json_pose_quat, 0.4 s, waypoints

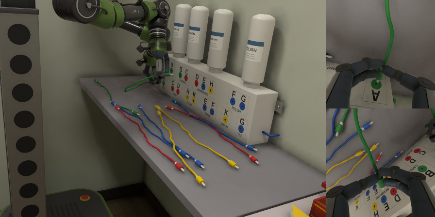R 378 -148 147, 32 10 -94, 55 79 28, 2, tips 0 -12 128, 12 4 131, -12 12 131. L 451 83 46, 13 2 -99, -16 99 -1, 2, tips 0 12 128, 12 -4 131, -12 -12 130. Base. Camera -196 -1188 436, 46 82 -34, 88 -46 9
{"right": {"position": [0.378, -0.148, 0.147], "rotation": [0.140, 0.311, 0.935, 0.102], "gripper": 0.002, "thumb": [0.000, -0.012, 0.128], "index": [0.012, 0.004, 0.131], "middle": [-0.012, 0.012, 0.131]}, "left": {"position": [0.451, 0.083, 0.046], "rotation": [0.067, -0.079, 0.995, 0.003], "gripper": 0.002, "thumb": [0.000, 0.012, 0.128], "index": [0.012, -0.004, 0.131], "middle": [-0.012, -0.012, 0.130]}, "base": [0.000, 0.000, 0.000]}

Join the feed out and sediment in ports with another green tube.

{"right": {"position": [0.378, -0.147, 0.148], "gripper": 0.000, "thumb": [0.000, -0.008, 0.126], "index": [0.012, -0.002, 0.127], "middle": [-0.012, 0.006, 0.128]}, "left": {"position": [0.452, 0.083, 0.041], "rotation": [0.068, -0.079, 0.995, 0.002], "gripper": 0.000, "thumb": [0.000, 0.005, 0.124], "index": [0.012, 0.005, 0.126], "middle": [-0.012, -0.005, 0.126]}}
